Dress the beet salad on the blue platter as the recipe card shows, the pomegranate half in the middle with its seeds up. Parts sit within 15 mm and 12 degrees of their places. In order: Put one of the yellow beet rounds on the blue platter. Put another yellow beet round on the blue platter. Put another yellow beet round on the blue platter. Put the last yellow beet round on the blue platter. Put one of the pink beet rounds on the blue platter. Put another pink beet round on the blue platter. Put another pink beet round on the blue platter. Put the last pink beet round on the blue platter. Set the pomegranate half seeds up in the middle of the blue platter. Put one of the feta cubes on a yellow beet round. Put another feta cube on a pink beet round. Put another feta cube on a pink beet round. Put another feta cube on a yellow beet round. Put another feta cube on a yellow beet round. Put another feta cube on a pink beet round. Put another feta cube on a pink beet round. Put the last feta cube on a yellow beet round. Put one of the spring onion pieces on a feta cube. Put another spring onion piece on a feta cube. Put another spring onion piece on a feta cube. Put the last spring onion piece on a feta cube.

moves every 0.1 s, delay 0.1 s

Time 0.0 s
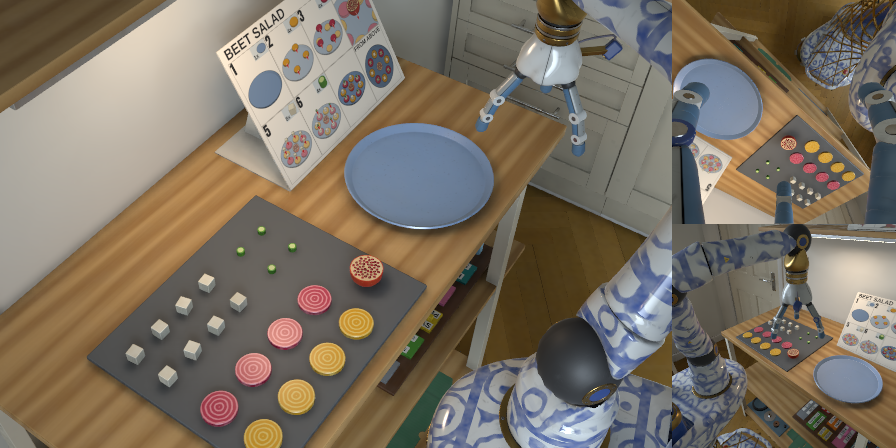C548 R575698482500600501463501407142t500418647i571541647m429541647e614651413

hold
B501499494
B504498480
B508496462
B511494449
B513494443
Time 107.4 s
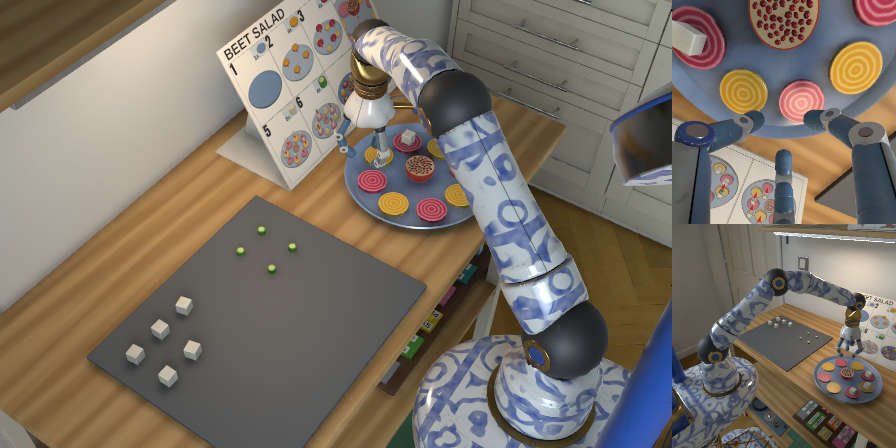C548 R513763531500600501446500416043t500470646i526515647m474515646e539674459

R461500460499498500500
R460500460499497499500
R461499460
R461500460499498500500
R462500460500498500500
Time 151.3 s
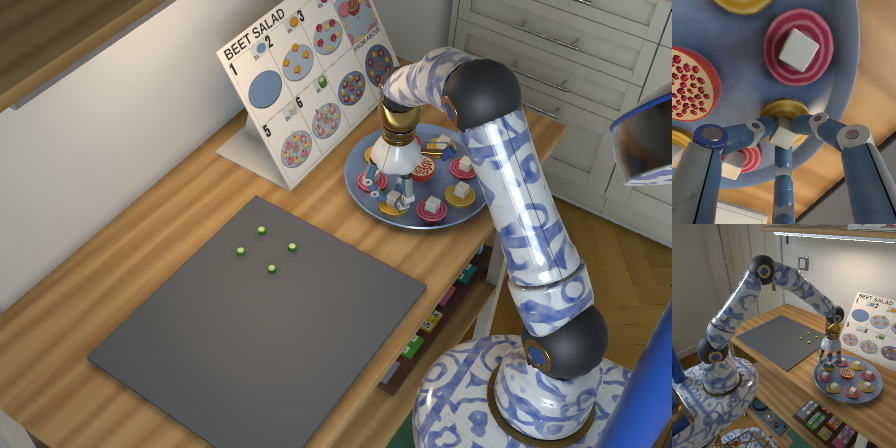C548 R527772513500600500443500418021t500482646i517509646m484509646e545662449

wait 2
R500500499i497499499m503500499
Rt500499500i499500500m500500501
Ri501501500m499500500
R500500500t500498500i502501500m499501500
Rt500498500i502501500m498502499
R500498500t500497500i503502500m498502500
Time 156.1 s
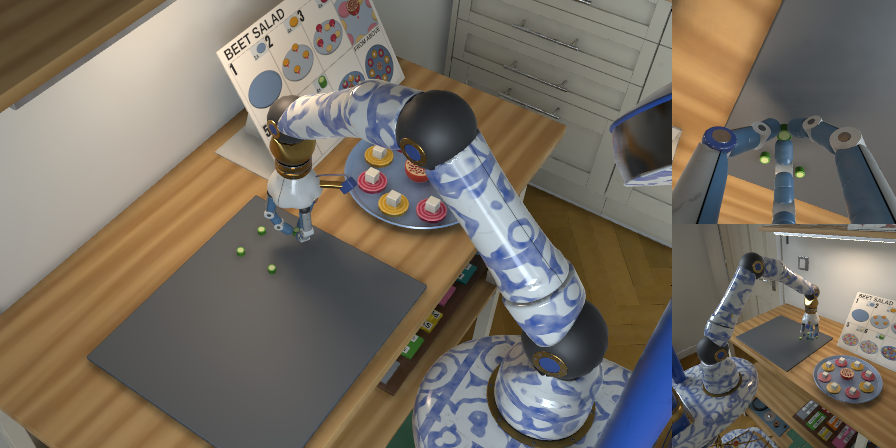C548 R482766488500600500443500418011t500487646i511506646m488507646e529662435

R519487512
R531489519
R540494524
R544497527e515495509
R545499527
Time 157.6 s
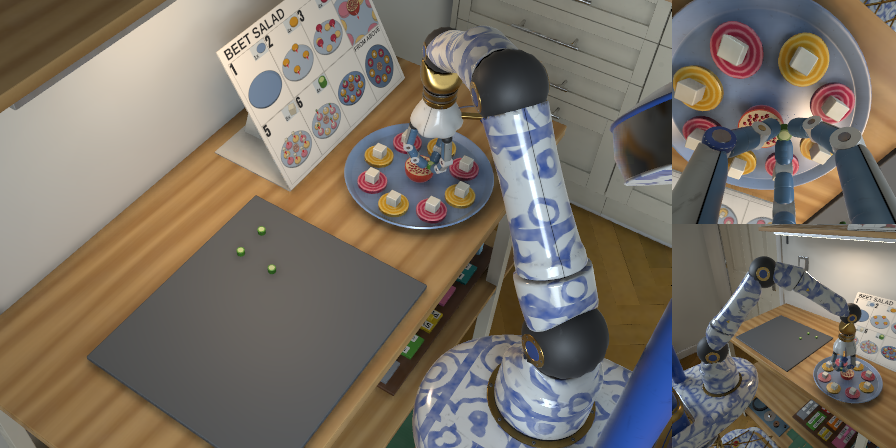C548 R547761526500600500443500418011t500487646i512506646m488507646e554661453

R536504523
R530506518
R519509511
R510511505
R503509502
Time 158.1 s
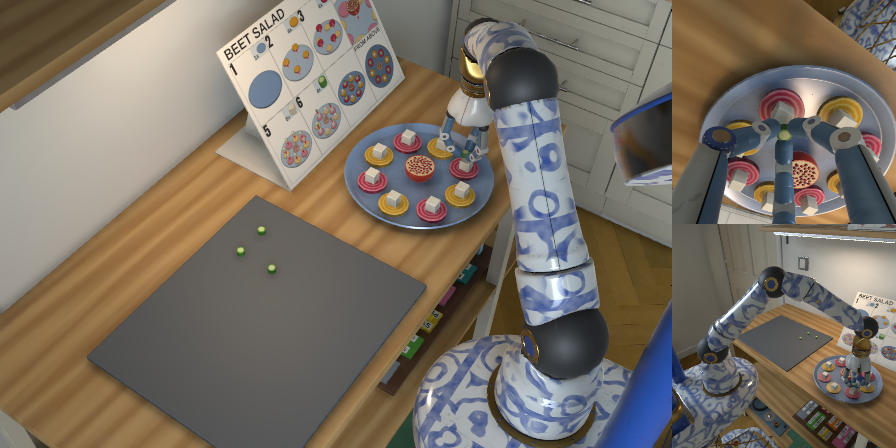C548 R563765536500600500443500418011t500487646i512506646m488507646e560667462

R501508501
R500504500
Ri493498497m506496497
hold
hold
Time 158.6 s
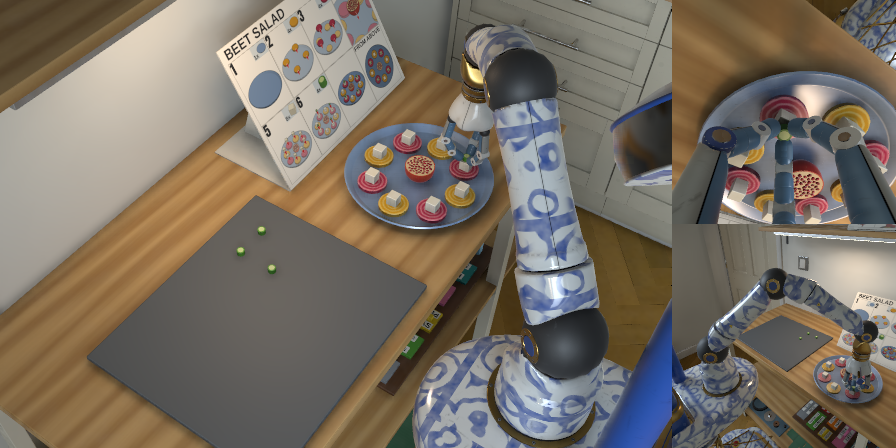C548 R564767536500600500443500418011t500487646i511507646m488507646e560668463

Rt500504498i495498498m505497498
R500499500t500501499i498499499m502499499
Rt500499500i501500500m499500500
Rt500498500m499501500
Rt500498500i502501500m498501500
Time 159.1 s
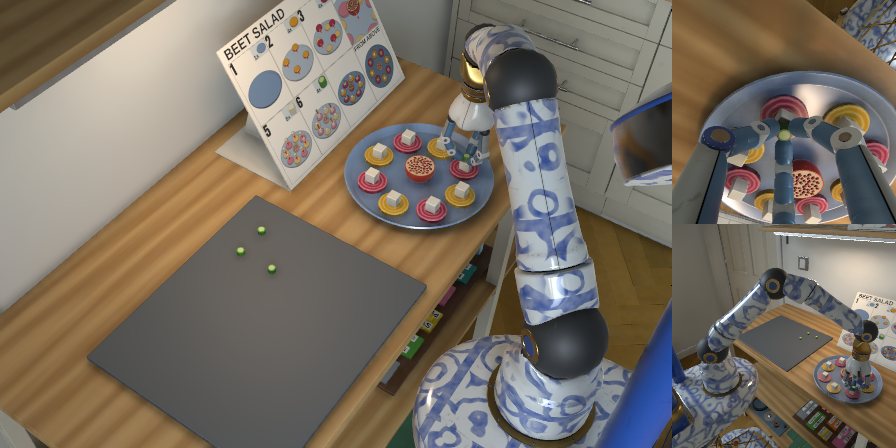C548 R564767536500600500443500418013t500486646i512507646m486507646e560668463

R500498500t500498500i502501500m498501500
R499492500t500494500i505503500m495503500
R495485498t500491500i507504500m494504500
R481484492
R466486486i504503500
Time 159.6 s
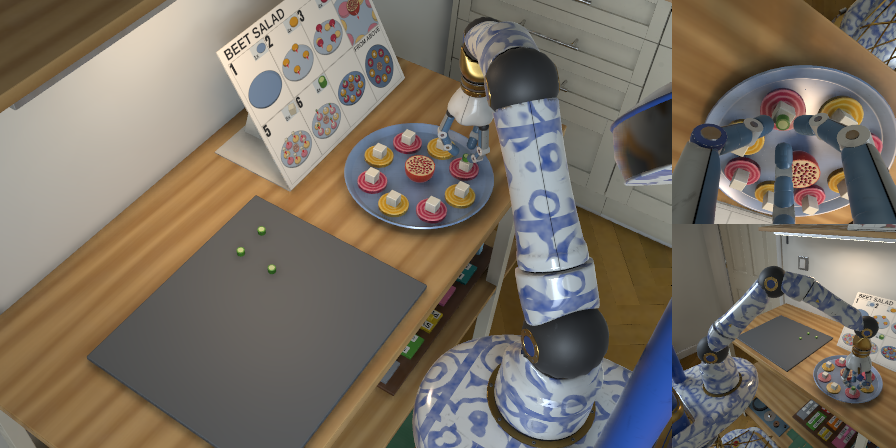C548 R562763535500600500443500418026t500478646i518510646m481511646e560667461

R456491481m498501500
R451496479i501501500
R450499478
R449499479e478497486
R449500478
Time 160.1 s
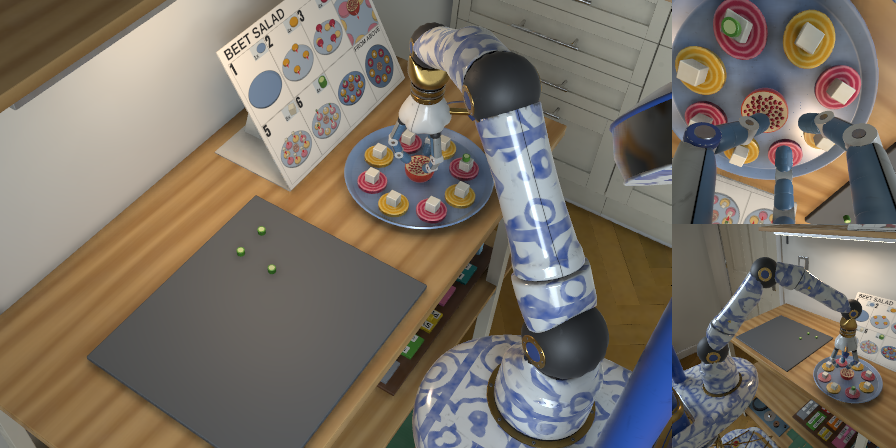C548 R537760525500600501443501418032t500476646i521512646m479512646e551662453

R449500479
R449500479
R449500479
R450500479
R449500478
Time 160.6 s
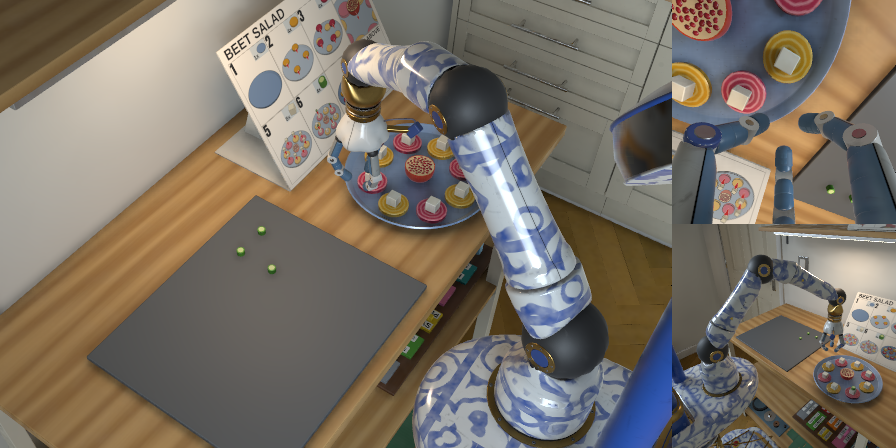C548 R509760514500600500443501418032t500476646i521512646m479512646e540662447

R449500478
R450500479
R449501479e476513491
R450502479
R455506481
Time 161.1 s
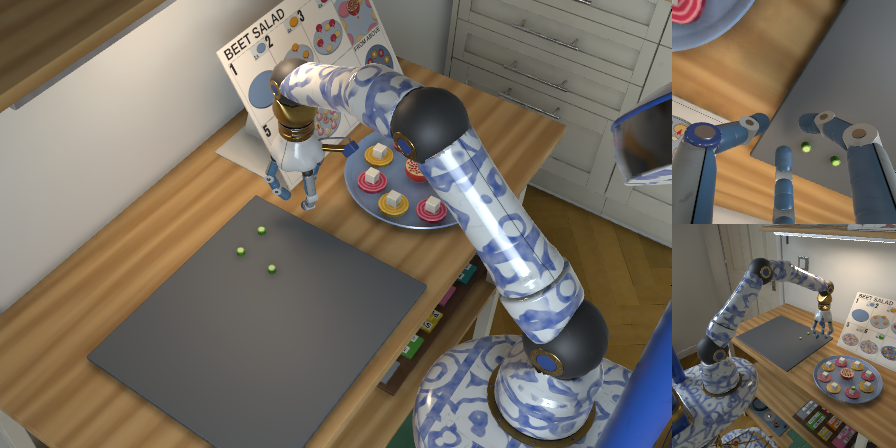C548 R481760502500600500443500418032t500476646i521512646m479512646e528667442

R463510485
R475513490
R486514494
R495509497
hold
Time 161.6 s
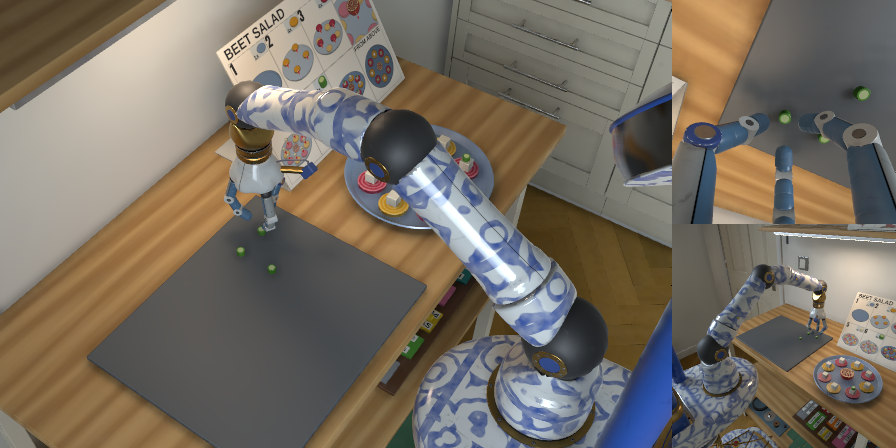C548 R466766496500600500443500418032t500476646i521512646m479512646e519675441

hold
R500499501
hold
R500502500t500502500i498499500m502499500
R500511500t500504500i496497500m504498500
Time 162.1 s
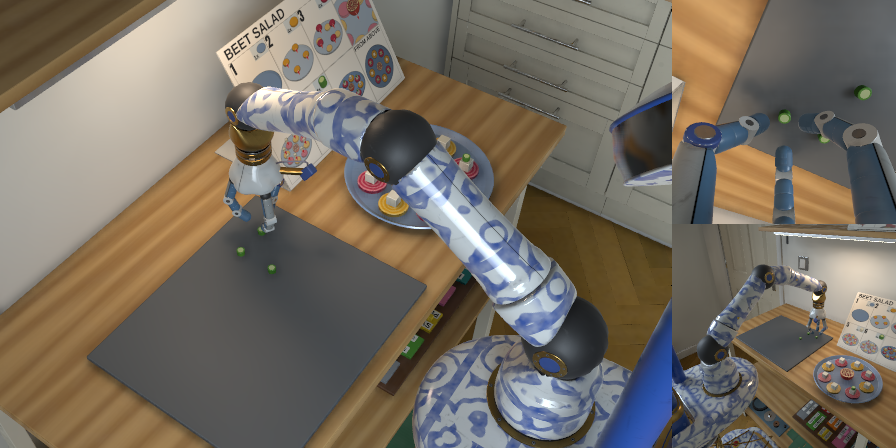C548 R466766496500600500443500418032t500476646i521512646m479512646e519675441

R499519500
R499520500t500504500i496497500m504498500
R500515500t500504500i496498500m504498500
R501508500t500504500i496498500m504498500
Rt500504500i496498500m504498500
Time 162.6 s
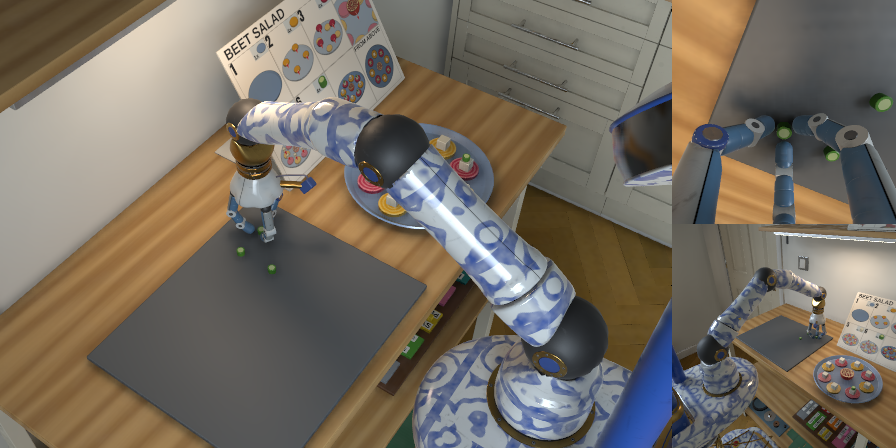C548 R465774496500600500443500418020t500482646i515509646m484509646e517678442

Rt500504500i496498500m504498500
Rt500504500i496498500m504498500
R501502500t500504500i496498500m504498500
Rt500501500i498498499m502498499
R501497500t500504497i494496496m506496496
R501490501m507496496
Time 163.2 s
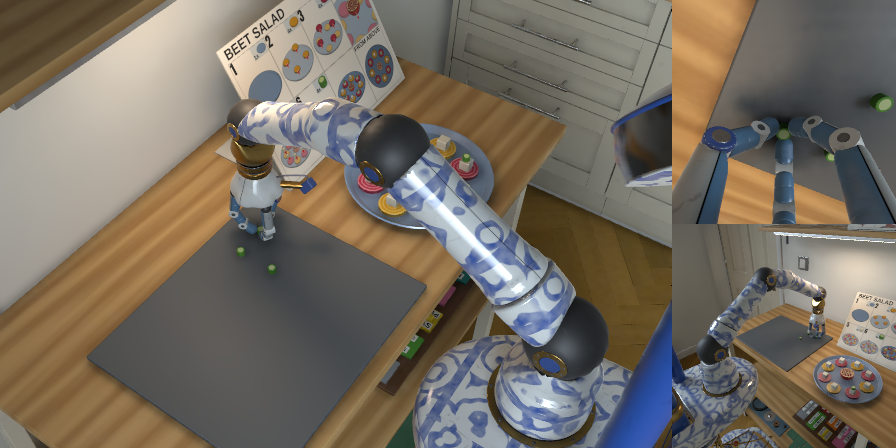C548 R465774496499600500443500418012t500486647i512507647m487507647e518678442

R505480504t500506497i492496496m508496496
R508476507i493497497
R506483505m507496497
Ri493496497
R500499500
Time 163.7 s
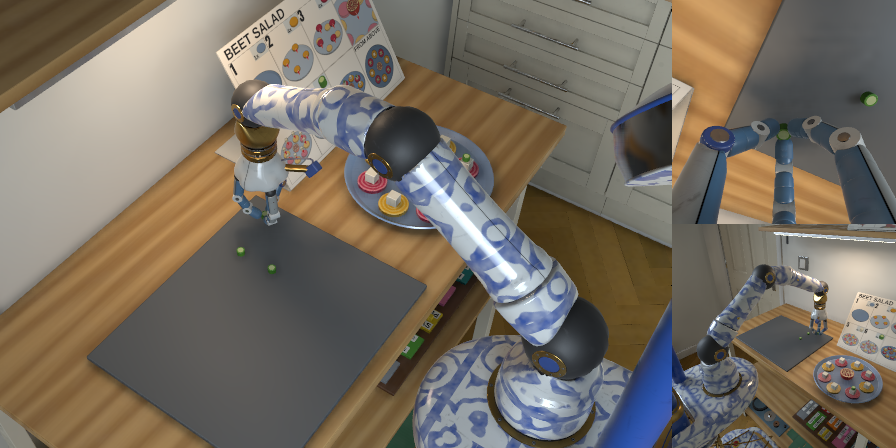C548 R468766498500600500443500418011t500486646i511506646m488507646e520675442

hold
R502498501
R509493508
R519487516
R530489526e512494508
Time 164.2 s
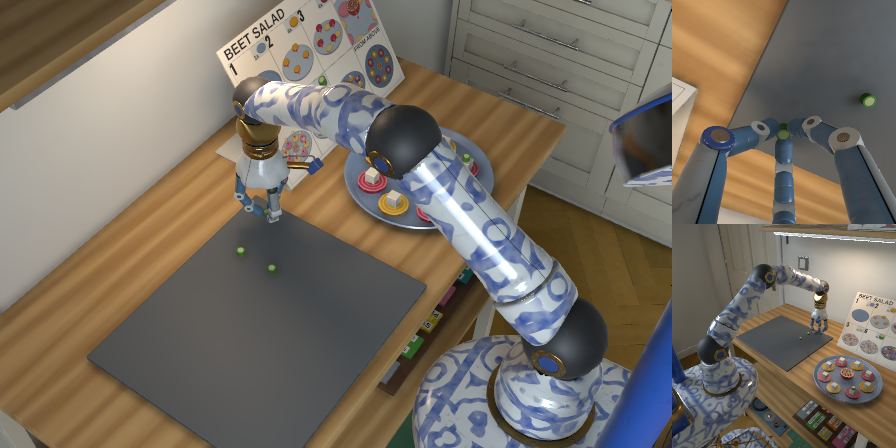C548 R470764499500600500443500418011t500486646i511506646m488507646e521674442

R538494532
R542497534
R544499536
R543500536
R542500535
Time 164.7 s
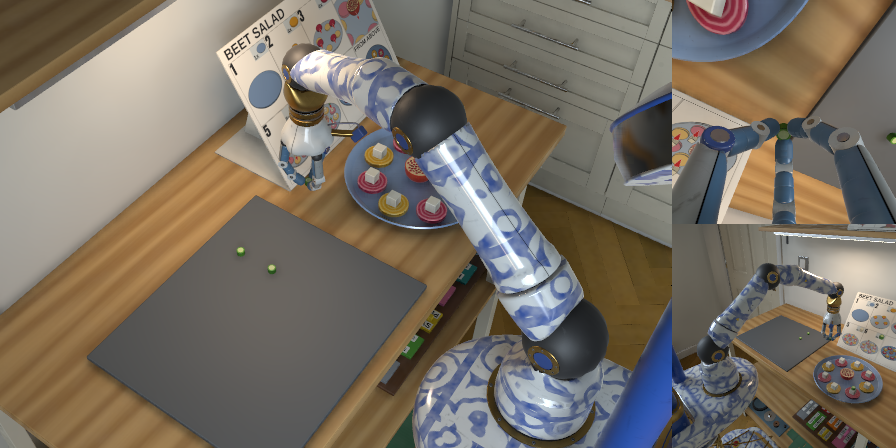C548 R490761516500600500443500418011t500486646i511506646m488507646e530672450

R543500536
R543499536
R542500535
R542500535
R543501536e516517522
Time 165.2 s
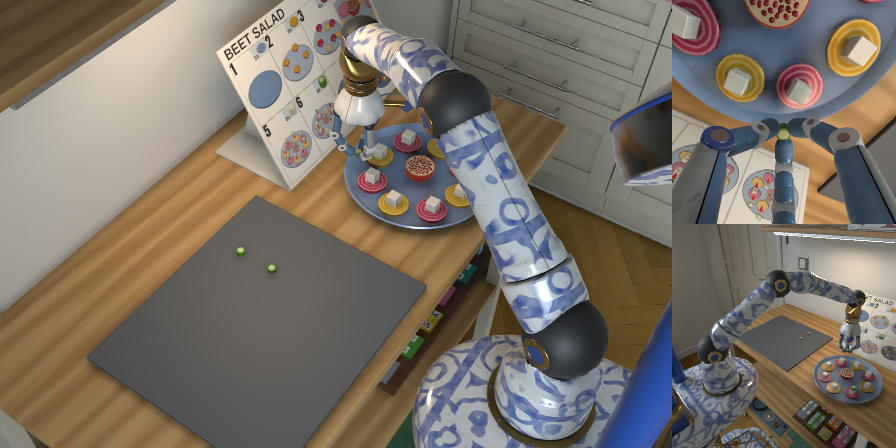C548 R513761535500600500443500418011t500486646i511506646m488507646e540676461

R542501535
R536504531
R530506525
R520509517
R511511510
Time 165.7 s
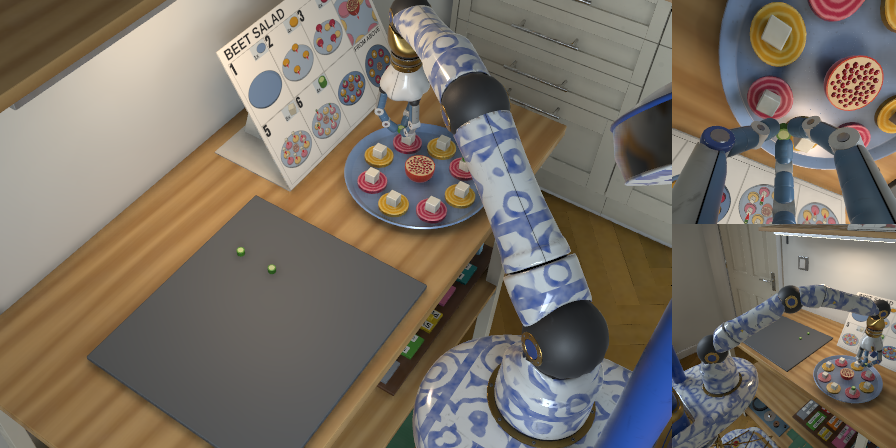C548 R534763552500600500443500418011t500486646i511506646m488507646e549686473

R504511504
R501508501
R500504499
R500501499
hold
